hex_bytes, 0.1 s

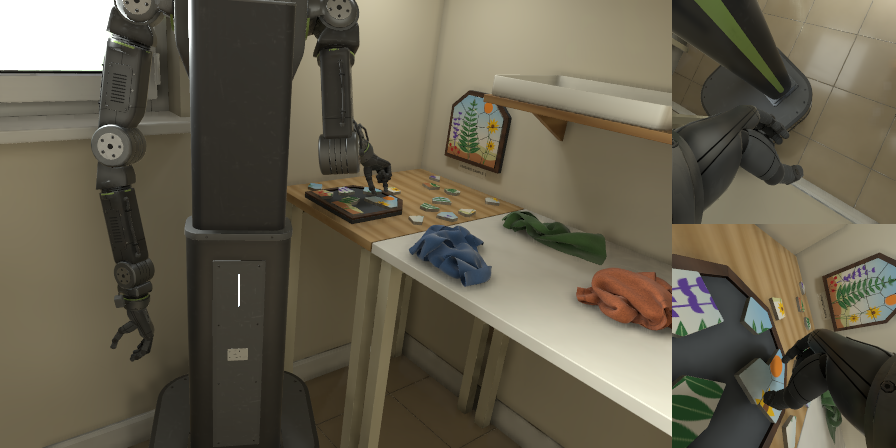R 169 486 1528, 32 91 -26, 63 0 77, 29, tips 13 10 105, 13 68 106, 5 37 60, -8 34 52, -18 33 47. L -446 806 1108, -58 80 -19, -80 -60 -8, 40, tips 13 -13 104, 18 -66 105, 3 -66 106, -10 -66 102, -23 -68 92. Base. Camera 1335, 3 37 93, 100 -8 0

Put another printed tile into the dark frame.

75388D8047FF8E8818AEE8017E4800800822800800800800800800800800800800800800800800800800805800800800800800800800800800800800800800800800800800800
